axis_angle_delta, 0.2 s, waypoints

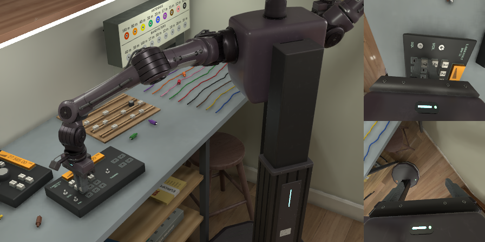R 325 -393 329, 0 0 -100, 0 -100 0, 110. L -36 715 63, 0 0 -100, 85 53 -1, 15. Base. Camera -1244 736 1038, 81 -25 -53, -31 -95 -3

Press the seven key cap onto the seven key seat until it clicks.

right position: 0.0 0.0 0.0; rotation: 0.71 -0.63 -0.33 0.1
left position: 0.1 -0.1 -0.8; rotation: 0.35 -0.10 -0.93 0.7; gripper: 0.0
base: 0.0 0.0 0.0
